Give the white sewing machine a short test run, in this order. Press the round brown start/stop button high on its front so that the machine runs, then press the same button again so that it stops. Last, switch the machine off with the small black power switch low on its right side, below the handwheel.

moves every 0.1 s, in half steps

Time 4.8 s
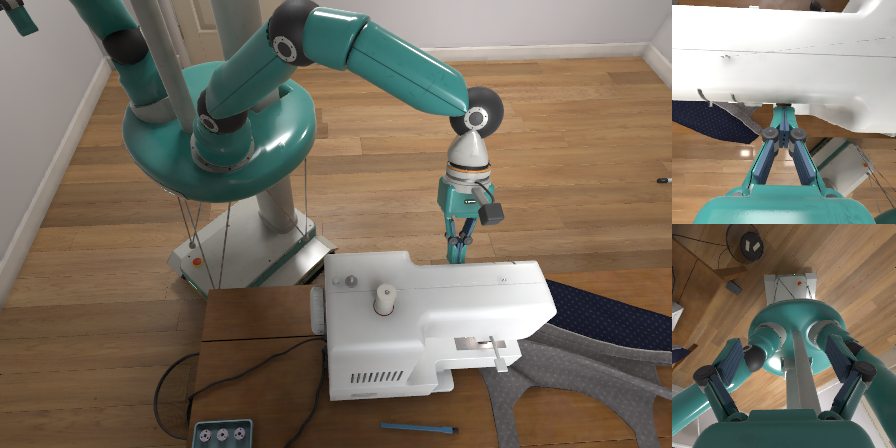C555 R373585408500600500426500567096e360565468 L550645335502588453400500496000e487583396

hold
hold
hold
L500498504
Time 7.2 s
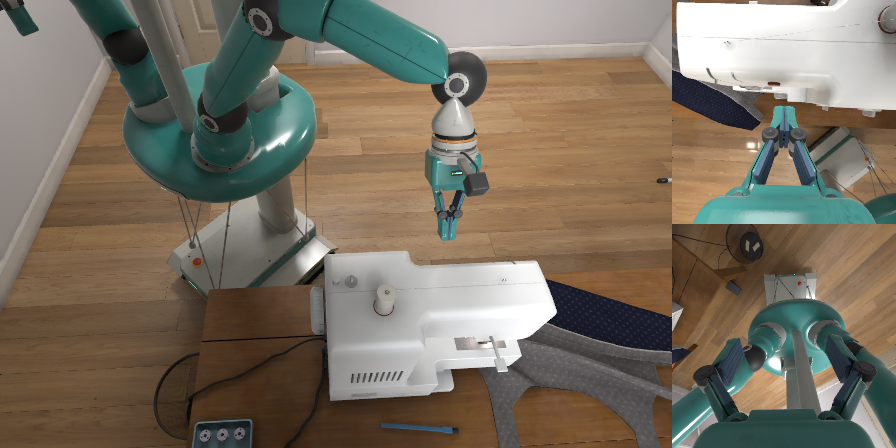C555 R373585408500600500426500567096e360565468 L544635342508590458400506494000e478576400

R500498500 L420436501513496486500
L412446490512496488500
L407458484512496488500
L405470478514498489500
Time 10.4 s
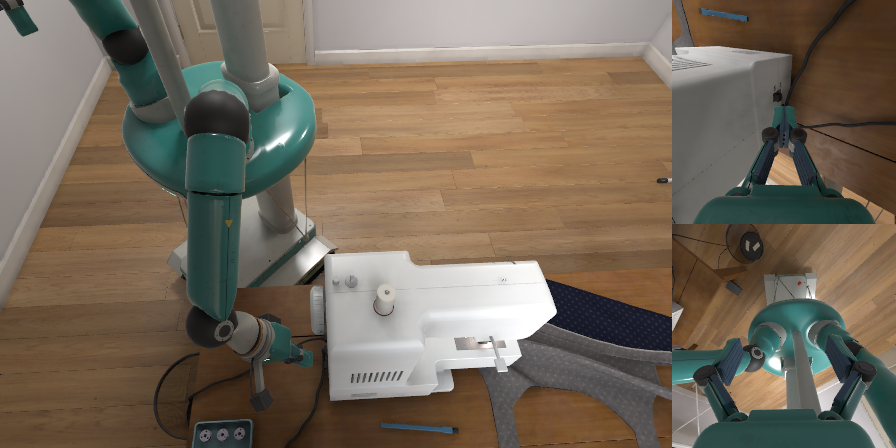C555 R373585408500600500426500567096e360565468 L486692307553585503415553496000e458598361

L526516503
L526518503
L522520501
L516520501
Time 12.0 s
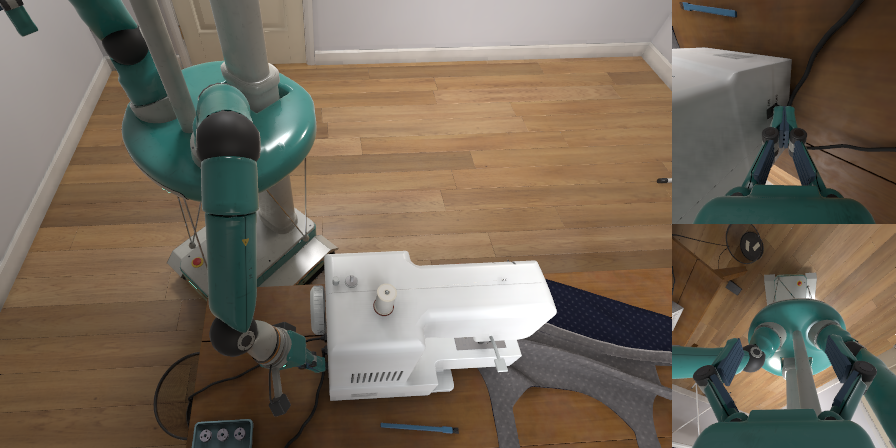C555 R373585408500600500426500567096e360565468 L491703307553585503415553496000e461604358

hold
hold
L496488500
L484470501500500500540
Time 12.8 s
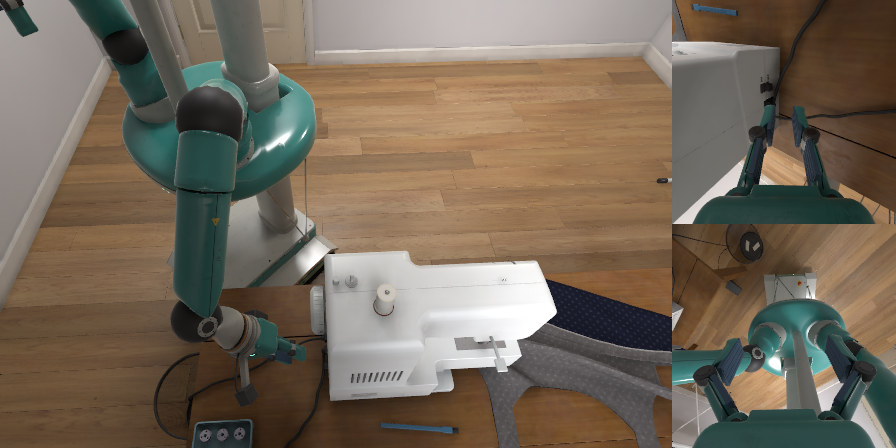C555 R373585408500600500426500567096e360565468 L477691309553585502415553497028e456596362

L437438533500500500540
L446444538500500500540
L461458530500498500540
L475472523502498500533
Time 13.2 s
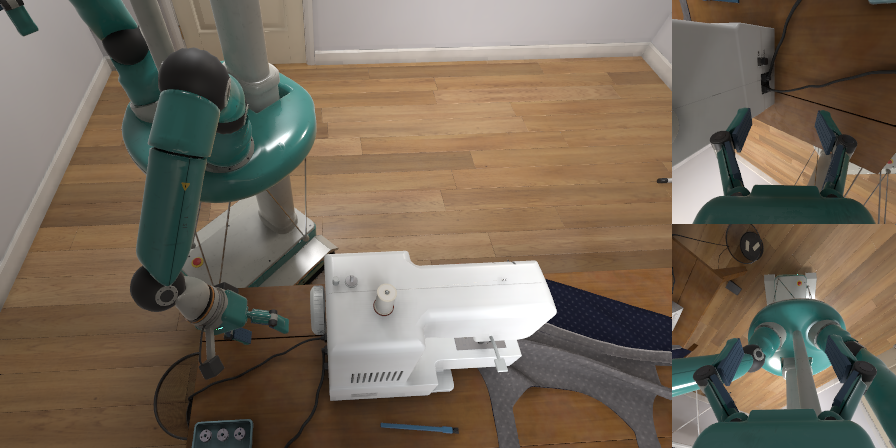C555 R373585408500600500426500567096e360565468 L467680316553585502415553496084e452587369

L490486512
L498494504
hold
hold
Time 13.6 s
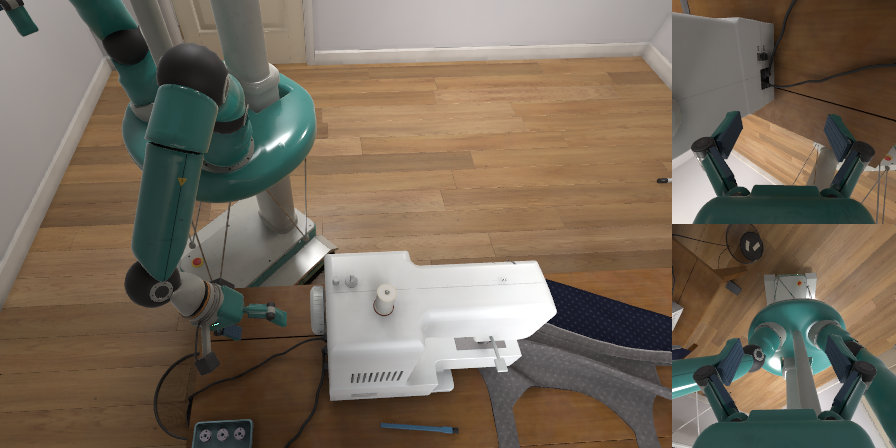C555 R373585408500600500426500567096e360565468 L466679317553585503415553496096e452585370

hold
hold
hold
hold
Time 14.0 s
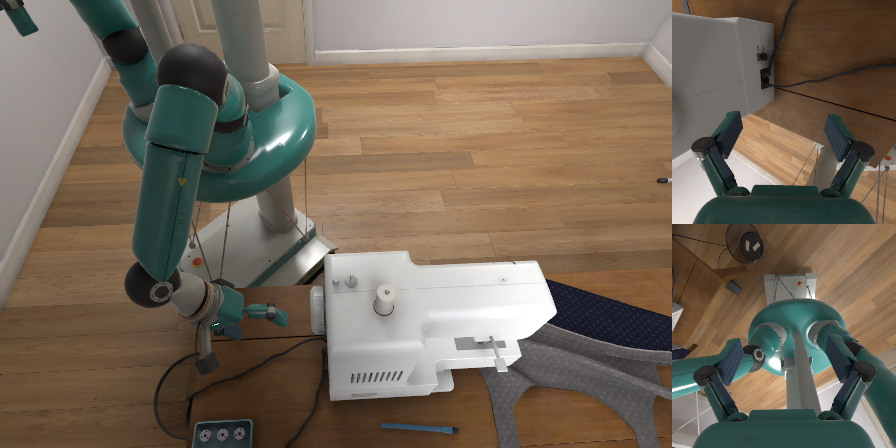C555 R373585408500600500426500567096e360565468 L466679317553585503415553496096e452585370

done
